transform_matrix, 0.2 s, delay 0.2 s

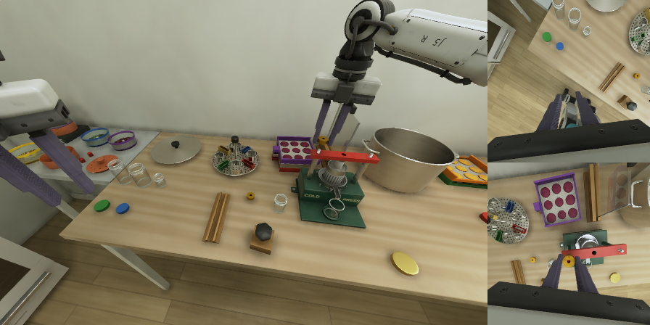R 555 -231 239, 1 0 -100, -39 -92 0, 29. L 333 301 277, 0 0 -100, 57 -82 0, 36. Base. Head 0 41. Camera 154 0 500, 75 0 -66, 0 -100 0
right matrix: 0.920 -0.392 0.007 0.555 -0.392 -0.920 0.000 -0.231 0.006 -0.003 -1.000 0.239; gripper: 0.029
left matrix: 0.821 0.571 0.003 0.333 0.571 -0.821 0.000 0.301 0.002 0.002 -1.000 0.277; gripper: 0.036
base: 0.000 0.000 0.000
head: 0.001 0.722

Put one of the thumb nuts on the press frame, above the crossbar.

right matrix: 0.920 -0.391 0.005 0.551 -0.391 -0.920 0.001 -0.230 0.004 -0.003 -1.000 0.220; gripper: 0.022
left matrix: 0.821 0.571 0.003 0.333 0.571 -0.821 0.000 0.302 0.002 0.002 -1.000 0.277
